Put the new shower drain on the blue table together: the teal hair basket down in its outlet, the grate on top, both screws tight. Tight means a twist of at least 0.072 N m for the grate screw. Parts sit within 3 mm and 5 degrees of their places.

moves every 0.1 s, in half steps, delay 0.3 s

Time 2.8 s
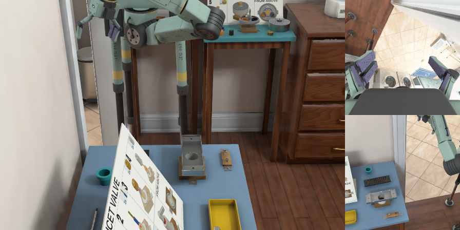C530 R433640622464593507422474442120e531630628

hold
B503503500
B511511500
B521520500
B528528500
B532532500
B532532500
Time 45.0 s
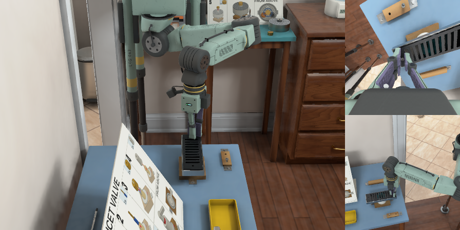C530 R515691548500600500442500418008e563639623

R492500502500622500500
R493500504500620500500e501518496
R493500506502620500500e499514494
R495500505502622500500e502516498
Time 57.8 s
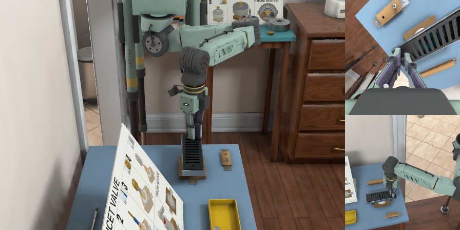C530 R515691548500600500429500430008e563639623

R494500501500620500500
R494500501500620500500e501518496
R495500503500620500500
R495500505500620500500e499514494
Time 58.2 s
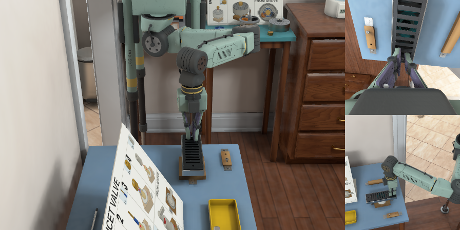C530 R513691547500600500401500511008e563644621

R495500507500620500500e501488506
R497500507500622500500e501486506
R499500506502620500500e503502503
R502500508502622500500
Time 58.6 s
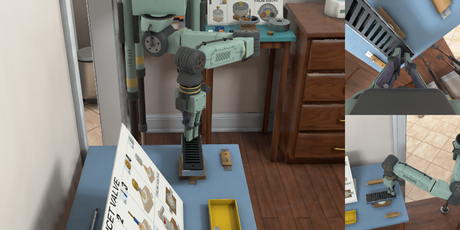C530 R512691548500600500446500584008e563645621

R504500507500624500500e504496507
R503500505500618500500e505482513
R505500505500608498500
R505500503500596498500e502510502
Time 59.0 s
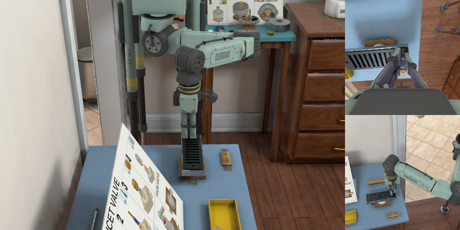C530 R512691549500600500531500595008e564646622

R505500503500582500500
R504500501500574500500
R504500501500570500500e501490504
R504500501500568500500e500470508
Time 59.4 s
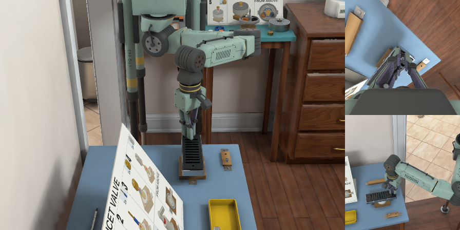C530 R513691550500600500585500552008e565647622

R504500501500568500500
R504500501500564500500e500502500
R504500499500540500500
hold
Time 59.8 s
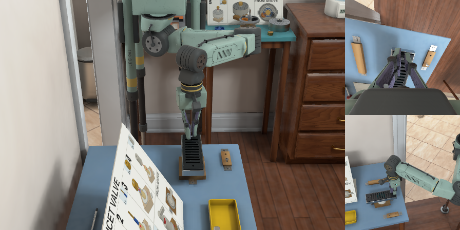C530 R513691551500600500600500504008e565645624

hold
hold
hold
R500500500500500498511
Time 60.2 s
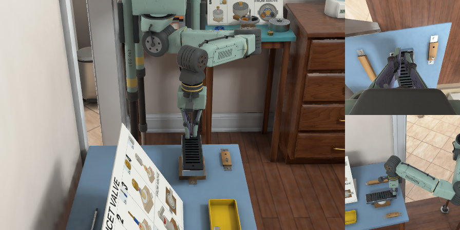C530 R514691551500600500599500486007e565645624

hold
R500500500500500500500
hold
hold
hold
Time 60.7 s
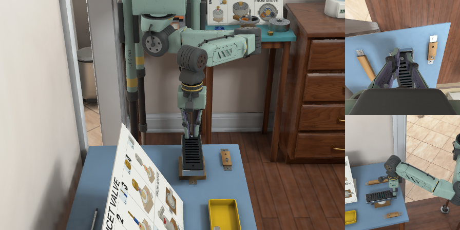C530 R514691551500600500599500486019e565645624

R500490500500498500500
R502470500500494500500
R511462493500472500500
R525472484500442500500e497476503
R538484477500420500500e497474505
